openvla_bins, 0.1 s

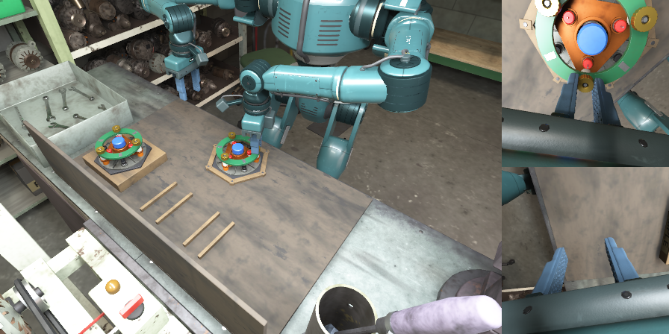R -181 -226 944, 0 70 72, -55 60 -58, 50. L 15 -57 860, 1 71 71, 25 -69 68, 20. Base. Camera 650, 0 -70 -71

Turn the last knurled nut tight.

128 128 128 128 128 128 115 128 128 128 127 100 100 80 128 128 128
